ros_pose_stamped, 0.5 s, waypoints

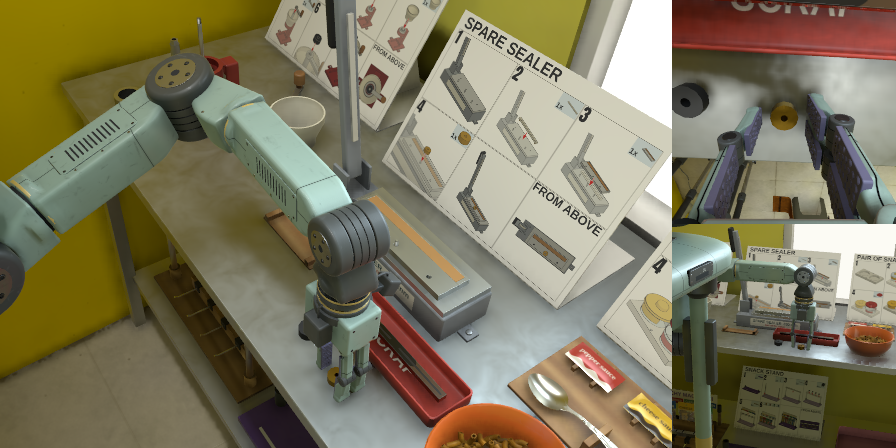R 594 -299 805, 0 0 -100, 9 -100 0, 42. Camera 275 -727 1574, 42 59 -69, 84 -54 5
pose: {position: {x: 0.5938, y: -0.2993, z: 0.8050}, orientation: {x: 0.999, y: 0.046, z: -0.002, w: 0.001}}
gripper: {position: 0.0417}

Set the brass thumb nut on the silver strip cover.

pose: {position: {x: 0.5948, y: -0.2994, z: 0.8029}, orientation: {x: 0.999, y: 0.046, z: -0.001, w: 0.001}}
gripper: {position: 0.0197}
